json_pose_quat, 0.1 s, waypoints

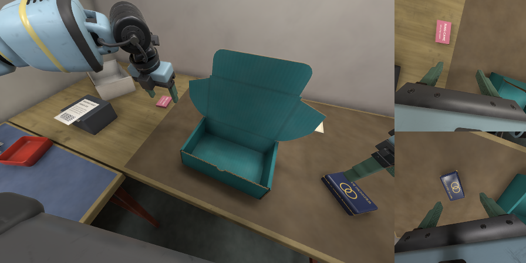R 427 -306 122, 5 1 -100, -32 95 -1, 88. L 589 215 117, 29 -5 -96, -14 -99 1, 77. Base. Head 13 48. Camera 218 17 397, 65 15 -75, 22 -98 0
{"right": {"position": [0.427, -0.306, 0.122], "rotation": [0.027, -0.162, 0.986, -0.002], "gripper": 0.088}, "left": {"position": [0.589, 0.215, 0.117], "rotation": [0.016, 0.987, -0.067, 0.147], "gripper": 0.077}, "base": [0.000, 0.000, 0.000], "head": [0.222, 0.844]}

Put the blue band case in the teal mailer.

{"right": {"position": [0.428, -0.328, 0.123], "rotation": [0.006, -0.195, 0.981, -0.001]}, "left": {"position": [0.660, 0.254, 0.121], "rotation": [0.009, 0.990, -0.054, 0.130]}, "head": [0.237, 0.836]}
